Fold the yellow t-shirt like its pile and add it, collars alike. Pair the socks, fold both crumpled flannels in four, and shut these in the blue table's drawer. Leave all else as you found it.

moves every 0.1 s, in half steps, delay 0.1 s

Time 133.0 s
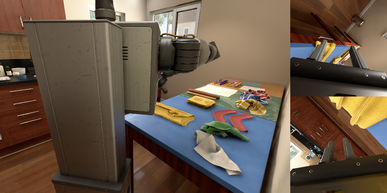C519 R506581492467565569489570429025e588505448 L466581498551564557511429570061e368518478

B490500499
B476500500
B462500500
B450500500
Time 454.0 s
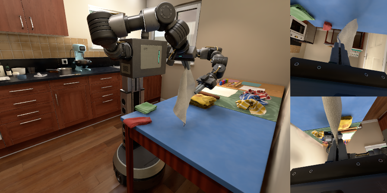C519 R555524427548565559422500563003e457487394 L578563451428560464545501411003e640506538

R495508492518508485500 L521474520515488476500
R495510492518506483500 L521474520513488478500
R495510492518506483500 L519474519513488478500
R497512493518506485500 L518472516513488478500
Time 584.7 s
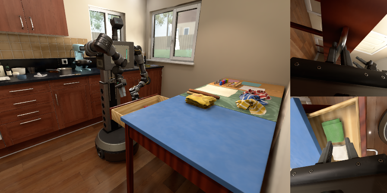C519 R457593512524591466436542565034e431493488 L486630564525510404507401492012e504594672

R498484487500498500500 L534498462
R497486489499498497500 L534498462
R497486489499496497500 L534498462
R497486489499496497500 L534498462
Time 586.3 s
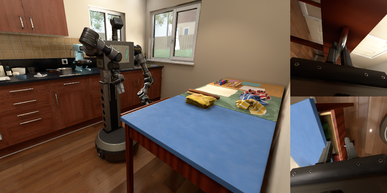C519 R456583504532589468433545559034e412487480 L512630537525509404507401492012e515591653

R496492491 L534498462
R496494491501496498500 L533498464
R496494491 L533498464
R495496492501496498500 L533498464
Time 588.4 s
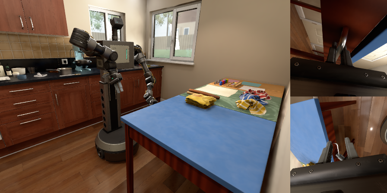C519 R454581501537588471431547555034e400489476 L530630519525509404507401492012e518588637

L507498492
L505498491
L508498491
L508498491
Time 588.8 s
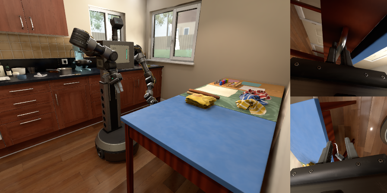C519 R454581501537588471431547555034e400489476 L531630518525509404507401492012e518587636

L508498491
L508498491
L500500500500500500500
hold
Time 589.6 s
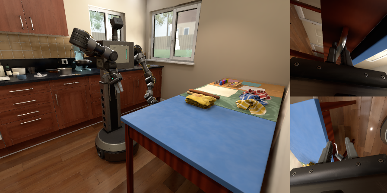C519 R454581501537588470431547555034e400489476 L531630517525509404507401492012e518587636

L500498500501500498540
L500498500501500498540
L500498500501500498540
L498500499501500498540
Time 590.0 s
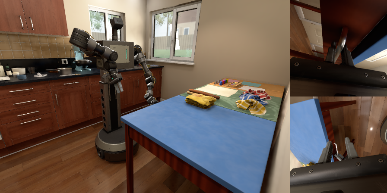C519 R454581501537588471431547555034e400489476 L531629517525509404507401492030e518587636

L499502502503500499540
hold
L500500500500500500500
hold
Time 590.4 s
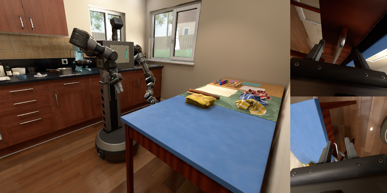C519 R454581501537588471431547555034e400489476 L531629517525510404507401491070e518587636

hold
hold
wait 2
L498500515500500500540
L494498529
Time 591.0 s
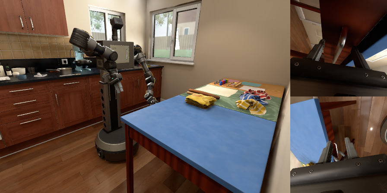C519 R454581501537588471431547555034e400489476 L531629518525510404507401492071e518587636

L489498549
L486494562499500502500
L484482570
L482472576
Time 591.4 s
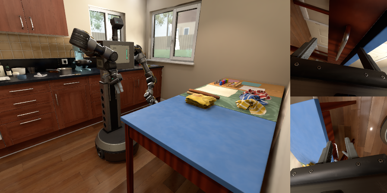C519 R454581500536588471431547556034e400489476 L529629528525512404508401490110e521587647

L476488574
L481490566
L481490563
L479486562
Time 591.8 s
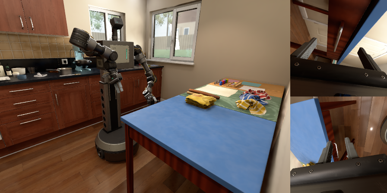C519 R454581500537588471431547555034e400489476 L525627542525510404507401491110e523587660

L476482567e509492555
L476480563
L480480556
L482482545
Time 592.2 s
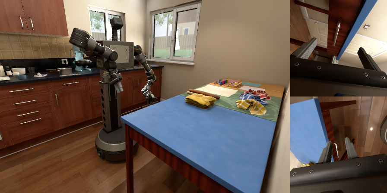C519 R454581501537588471431547555034e400489476 L520623554525510404507401492110e524585670

L485486536
L489490526
L493494515
L497498505
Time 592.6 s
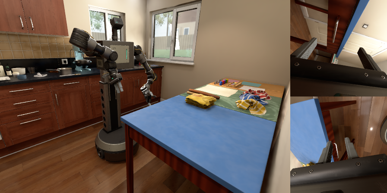C519 R454581501537588471431547555034e400489476 L518621560525510404507401492110e524584675

hold
hold
hold
hold
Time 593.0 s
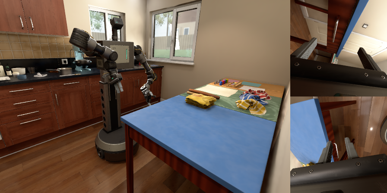C519 R454581501537588471431547555034e400489476 L518621560525510404507401492110e524585675

hold
hold
hold
hold
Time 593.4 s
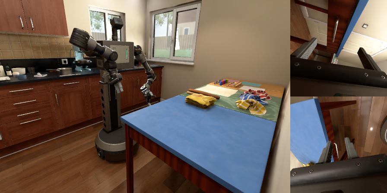C519 R454581501537588471431547555034e400489476 L518621560525510404507401492110e524585675

hold
hold
hold
hold
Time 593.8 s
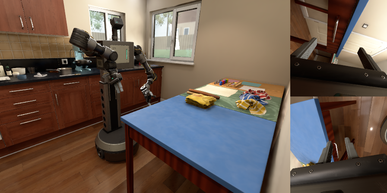C519 R454581501537588471431547555034e400489476 L518621560525510404507401492110e524585675

done
